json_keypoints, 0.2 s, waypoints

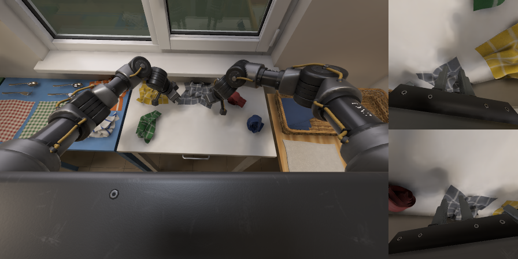R 601 -88 859, 34 17 -93, -44 90 0, 27. L 621 91 860, 23 -30 -93, 79 62 0, 25. Base. Head 0 64. Camera 112 0 1538, 44 0 -90, 0 -100 0
{"right": {"points": [560.4, -108.0, 970.6, 611.0, -108.8, 859.3, 590.2, -66.6, 859.5]}, "left": {"points": [593.4, 126.4, 970.7, 639.1, 104.7, 859.6, 603.7, 76.8, 859.6]}, "base": [0.0, 0.0, 0.000], "head": [0.001, 1.121]}

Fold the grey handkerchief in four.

{"right": {"points": [561.4, -107.3, 968.5, 612.1, -108.2, 857.2, 591.2, -66.0, 857.3]}, "left": {"points": [594.0, 126.0, 969.0, 639.7, 104.3, 857.9, 604.3, 76.4, 857.9]}}
